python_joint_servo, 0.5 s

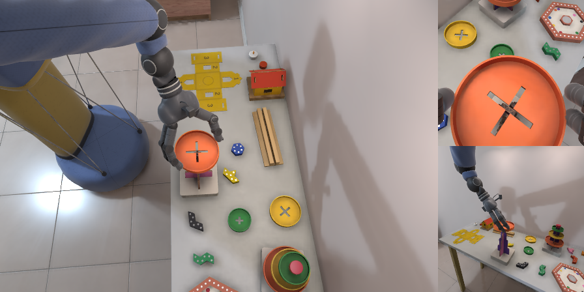R joints 126 25 -135 119 -75 -11 -55, 771 -278 253, 41 -42 -81, -65 -75 6, 120, tips 0 -73 177, 15 68 178, -15 71 178. Torso joints 704. Base. Camera 930 -604 1038, -11 40 -91, 97 24 -2
arm.servo_j([2.203, 0.441, -2.348, 2.077, -1.316, -0.200, -0.956])
arm.gripper.move(0.120)
arm.move_thumb(0.000, -0.073, 0.177)
arm.move_index(0.015, 0.068, 0.178)
arm.move_middle(-0.015, 0.071, 0.178)
torso.move(0.704)
base.move(0.000, 0.000, 0.000)

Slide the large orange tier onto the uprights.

arm.servo_j([2.189, 0.439, -2.351, 2.075, -1.312, -0.213, -0.950])
arm.gripper.move(0.118)
arm.move_thumb(0.000, -0.071, 0.177)
arm.move_middle(-0.015, 0.069, 0.178)
